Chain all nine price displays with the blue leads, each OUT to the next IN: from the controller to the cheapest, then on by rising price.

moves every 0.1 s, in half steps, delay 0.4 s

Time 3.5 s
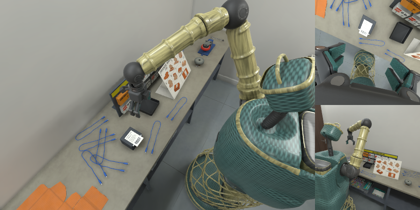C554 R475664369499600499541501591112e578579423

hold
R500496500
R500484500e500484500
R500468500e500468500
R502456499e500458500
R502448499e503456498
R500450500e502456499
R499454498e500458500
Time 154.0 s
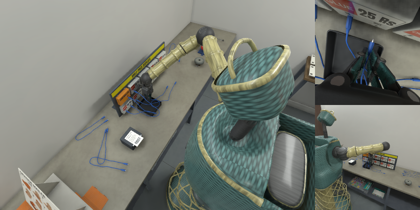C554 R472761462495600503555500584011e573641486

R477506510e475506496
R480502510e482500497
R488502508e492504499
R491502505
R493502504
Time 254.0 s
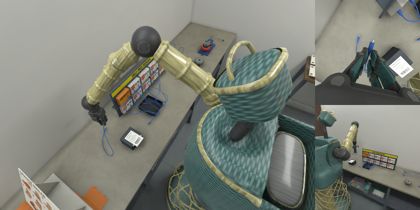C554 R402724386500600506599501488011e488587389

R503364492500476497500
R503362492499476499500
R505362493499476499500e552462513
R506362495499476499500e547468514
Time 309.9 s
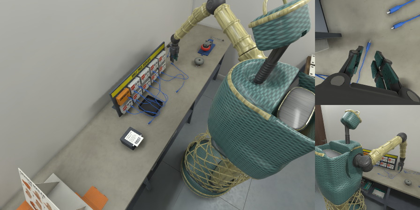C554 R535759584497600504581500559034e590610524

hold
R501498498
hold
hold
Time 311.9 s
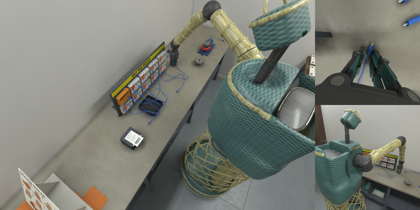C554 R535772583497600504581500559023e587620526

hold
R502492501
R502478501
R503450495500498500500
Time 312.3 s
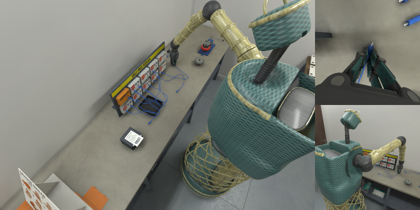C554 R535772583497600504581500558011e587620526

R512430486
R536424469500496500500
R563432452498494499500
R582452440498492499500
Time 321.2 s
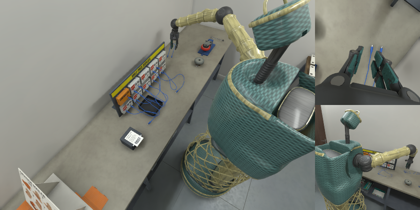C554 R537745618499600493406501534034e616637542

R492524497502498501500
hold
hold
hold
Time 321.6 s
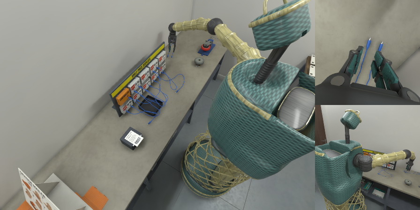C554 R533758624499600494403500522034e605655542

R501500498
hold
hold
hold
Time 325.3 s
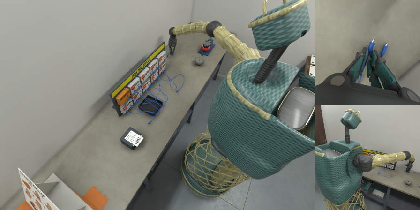C554 R534763624498600494403500524011e604660542

R507370490498524499500
R508368489500526500500e530420489
R508370489501526498500e529426486
R510370490498528499500
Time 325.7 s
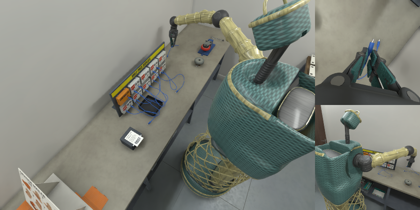C554 R535737623497600494407500536011e611642542

R508372489498530499500
R508370489500532500500
R512370484500532500500
R519374477498532499500
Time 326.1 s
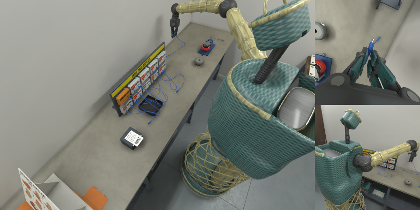C554 R537710621496600495415499553011e618624539

R531382463498534499500e547430472
R545394451501534498500e569424468
R562416436500534500500
R571438420498534499500
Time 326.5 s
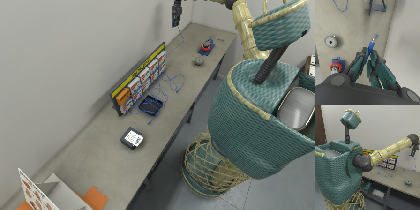C554 R540682618495600496430499572011e623609534

R581466410498536499500
R580490405498536499500
R573516400498534499500e603456455
R556536397498534499500e583466458
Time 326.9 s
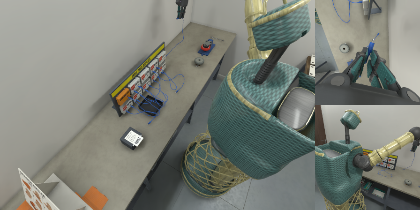C554 R550662606494600498451499587011e637592527

R524562400498534499500e544470465
R494580405498534499500e503474475
R465590419498534499500e465478487
R448596431500534500500e437484495
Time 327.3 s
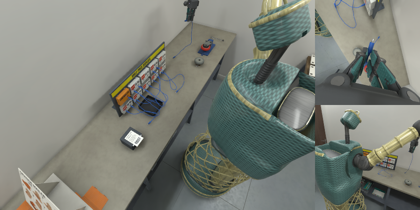C554 R566662586493600499475499597011e660579517

R442598440500532500500e418490501
R439598444499530502500e408494501
R436596445500530503500e400500503
R435598447502530501500e394506501
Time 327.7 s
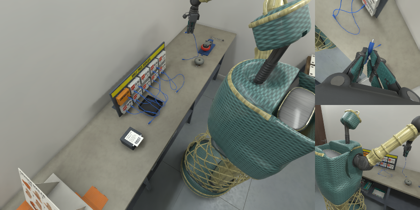C554 R563679567494600500501500600011e663573511

R437602451502528501500
R438606456499526502500
R442612464499524502500
R448616473500522503500
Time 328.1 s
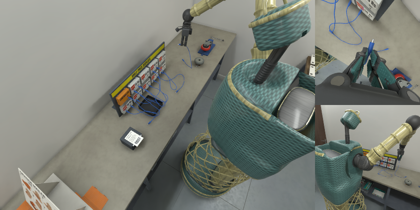C554 R551700555494600502524500597011e643572511

R454620485502520501500
R459620493502518501500e402568517
R463616501500514503500
R471608509500510503500
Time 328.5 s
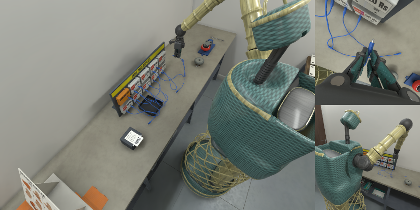C554 R538723546495600502543500590011e618576511

R478590511
R483570510502502501500
R490546507
R495528504
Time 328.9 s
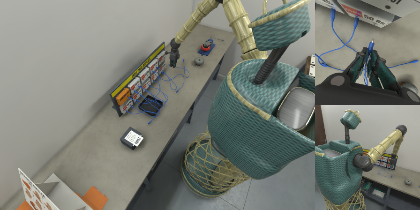C554 R530748545495600503554500584011e597590515

hold
hold
hold
R500500500
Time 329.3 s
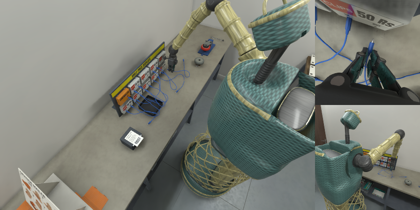C554 R527762548495600504556500583011e587602518

hold
hold
hold
R487498501
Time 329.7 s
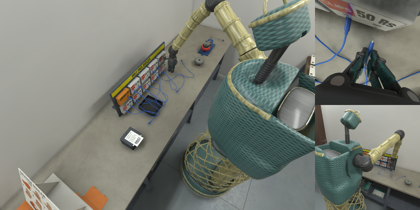C554 R527763548495600504555500583011e586603518

R478500504
R475500507
R480500511
R486498510
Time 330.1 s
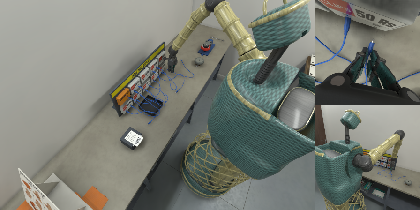C554 R527763548495600504555500583011e586603518

R490500507
R488498506
R488498506
R483498510
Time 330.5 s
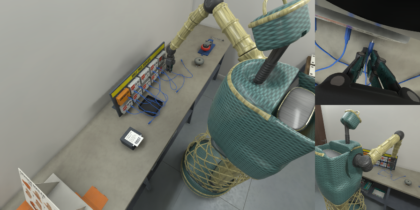C554 R522763550495600504555500583011e585606518

R481500513
R479498512
R481498509
R483498510
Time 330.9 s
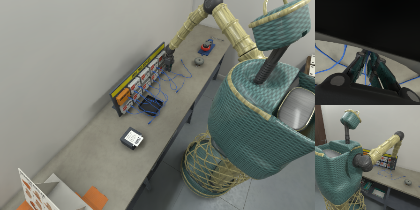C554 R520763551495600503555500583011e584607519

hold
R484498508
hold
hold
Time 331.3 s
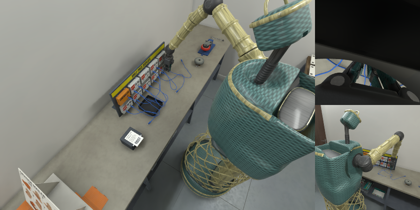C554 R519763552493600505555500583011e584608519

hold
R485496507
R488496506
R493496503
R497496500496500492515
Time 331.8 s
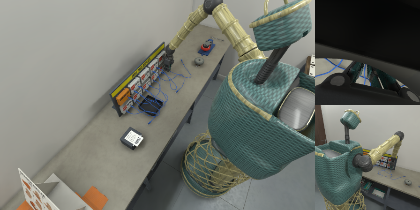C554 R519763552492600505555500583011e584608519

R497496500496500492500
hold
hold
hold
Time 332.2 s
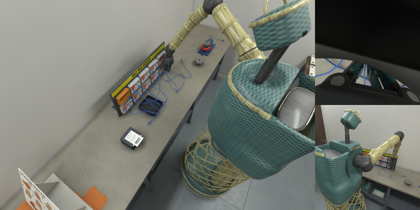C554 R518763552491599505555500583011e584607519

hold
R500488500499500494508
R506476495
R520456485498500496500e528464495
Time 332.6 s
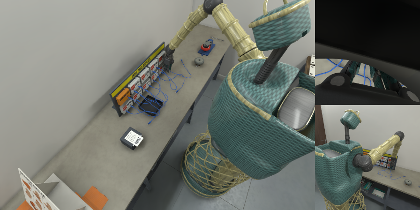C554 R519763552493600504555500583026e584607519

R539438479
R561420487498508499500
R576418500498516499500
R583444534500530497500
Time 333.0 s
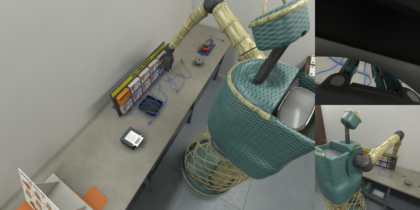C554 R520759551494600504555500583034e585605518

R584478569500542497500
R572514592498550499500
R560534599500552500500e519538535
R553546599500552500500
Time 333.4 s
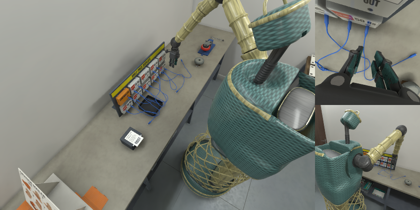C554 R533744550495600504562500578034e596591515

R548546595501550498500
R542544589501542498500
R535538579500532500500
R531532564500520500500
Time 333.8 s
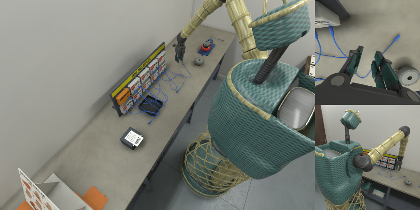C554 R548747569497600505586500551034e604592519

R526524550503510500500
R516514533
R507508517
R503502507
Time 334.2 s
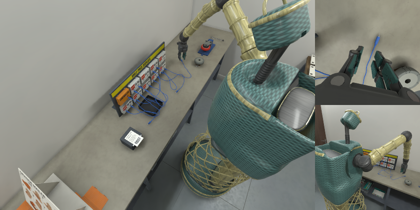C554 R557756588499600504597500524034e605604527

hold
hold
hold
hold
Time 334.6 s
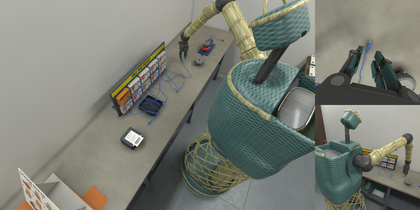C554 R560760594499600505598500522034e607609530

R498506499500500500489
R498516499
R497532498
R497542498500502500500
R498544499
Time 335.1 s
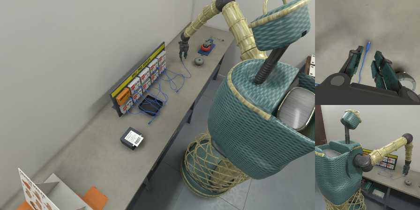C554 R560760594499600505598500522034e607610530

R498538499e498532513
R498526499e503522510
R501516498e499512504
R498508499
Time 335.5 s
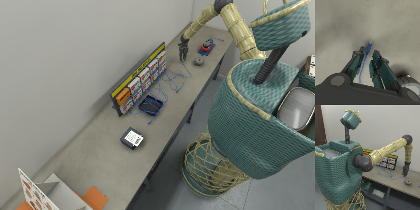C554 R560766594499600505598500521023e605614532

R498506499500500500477
hold
hold
hold
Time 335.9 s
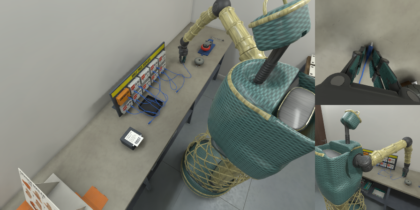C554 R560772594499600505598500521023e604619534

hold
hold
R503492500
R503478500
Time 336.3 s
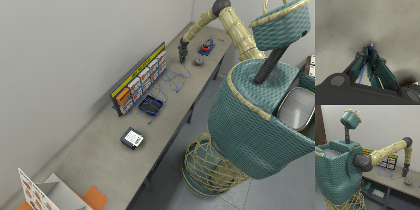C554 R559772594499600505598500521011e604620534

R498450499500498500500
R498422496500496500500
R495400489500494500500
R489390480500492500500
R479394461500488497500
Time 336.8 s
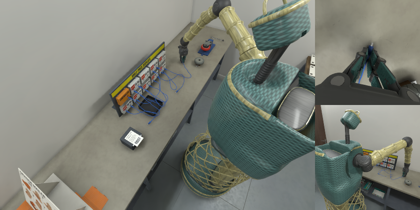C554 R560771594499600505598500521011e605618533

R467402442500486497500
R455420424498486499500e498430454
R450438411498484499500e492440455
R446460403498482499500
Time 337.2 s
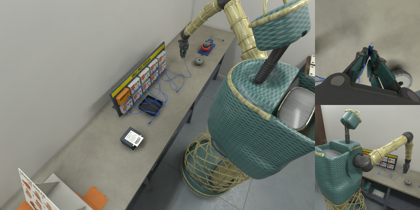C554 R559751592498600505597500525011e609603528

R444474399498482499500
R440480394497482500500
R442482395499480502500
R443482396500480500500e470472456
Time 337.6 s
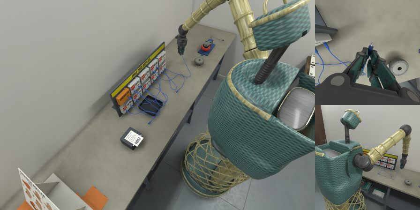C554 R550734577498600505593500536011e608587518

R443484396498480499500e468476458
R441482397497480500500
R442484395497480500500
R442484395500480500500
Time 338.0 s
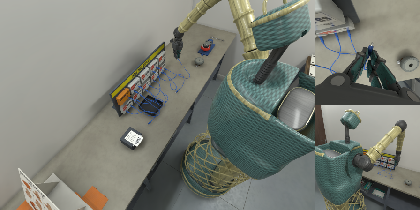C554 R538729555498600505587500548011e600579507

R443482396500480500500
R442482395497482500500e471484458
R443482396497482500500e473488462
R442482398497482500500e468488455
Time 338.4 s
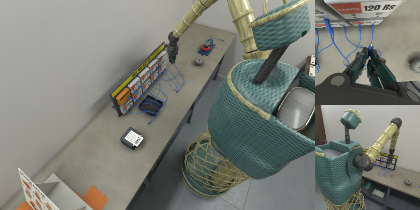C554 R526725533497600504579500561011e592574497

R442482398498484499500e467490452
R439486396500484500500e463496452
R437492399499486502500
R431506407499488502500
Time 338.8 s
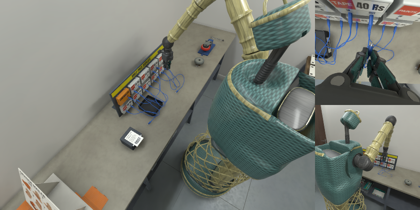C554 R513722511497600504570499572011e584570485

R425522420497488500500
R424542449498490499500
R432554482
R449556503
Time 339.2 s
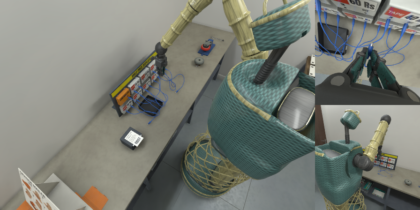C554 R500718489497600503561499579011e576568474

R466548513
R480532515500500503500
R489518509
R495508504
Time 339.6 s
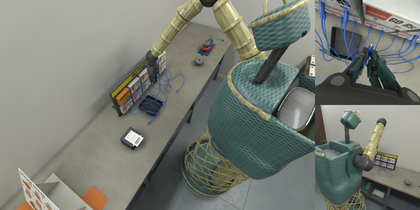C554 R484726477498600503556499583011e562577469

R500502503
hold
hold
hold
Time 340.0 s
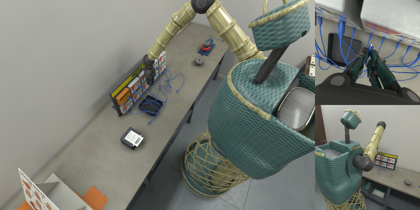C554 R479734480497600502556500583011e556584470

hold
hold
hold
R501502498
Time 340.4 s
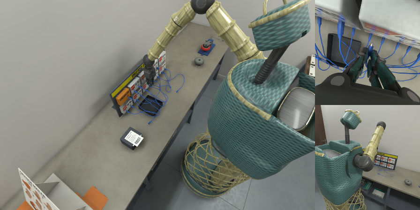C554 R479734480497600503556500583011e556584470

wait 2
R502498501
hold
R499500502
R490498503
R484494508
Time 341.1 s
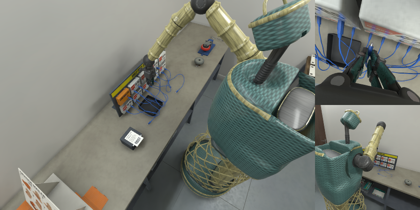C554 R479735480497600503556500583011e556584470

R482494512e500510514
R482498512
R486500510
R488500506
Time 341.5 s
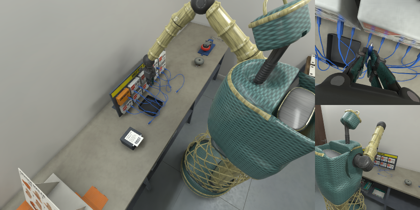C554 R479734480497600503556500583011e556584471

R489498505
R488498506
R485500511
R480500515
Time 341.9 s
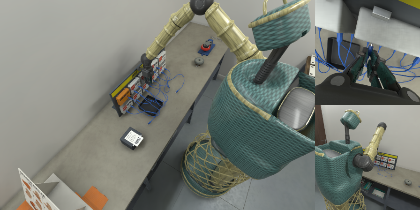C554 R475734483497600502556500583011e555587473

R480502515
R480500515502500504500
hold
hold
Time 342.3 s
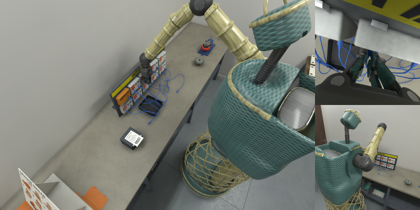C554 R473733484497600502555500583011e554588474

hold
R493498507
R497500505502500504515
R498498503
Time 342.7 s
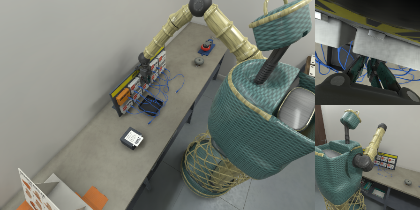C554 R472734485498600502555500583011e554590475

hold
R501498498
hold
hold
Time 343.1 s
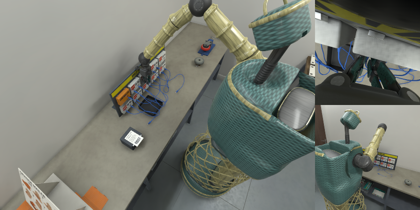C554 R471734485497600502555500584017e554589475

R508494496500500500508
R518484488
R533468477
R544456465
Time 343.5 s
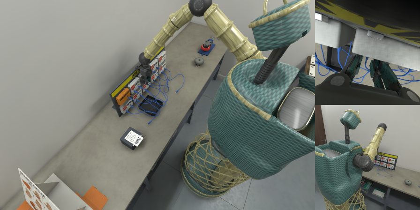C554 R471734485496600503555500583026e554589474

R553442447500494500500
R553436425498484499500
R541440407500470497500e545444471
R525450395501458498500e533460474
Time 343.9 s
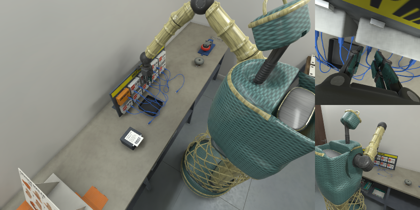C554 R475730483496600503555500583034e557584472

R504460390498450499500e517476480
R491468388498444499500e505490486
R481478388498440499500
R475484389498440499500
